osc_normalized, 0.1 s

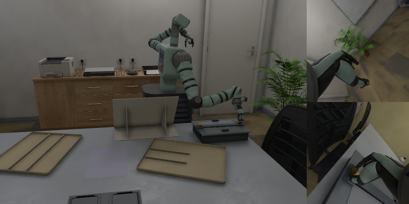R 376 -468 91, 0 0 -100, -9 -100 0, 15, tips 19 20 105, 14 58 105, 5 38 53. L 262 464 488, 0 -1 -100, -100 1 0, 34, tips 12 -7 105, 12 -72 105, 5 -37 62. Base. Camera -379 -1950 742, 12 94 -31, 99 -12 0

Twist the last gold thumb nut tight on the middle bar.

[-0.002, -0.001, -0.003, 0.000, 0.004, 0.280, 0.47, -0.011, -0.022, -0.001, -0.003, 0.007, 0.000, 0.000, 0.000, 0.016, -0.001, -0.003, 0.000, 0.000, 0.000, 0.000, 0.15, 0.000, 0.000, 0.000, 0.000, 0.000, 0.000, 0.000, 0.000, 0.000, 0.000, 0.000, 0.000]
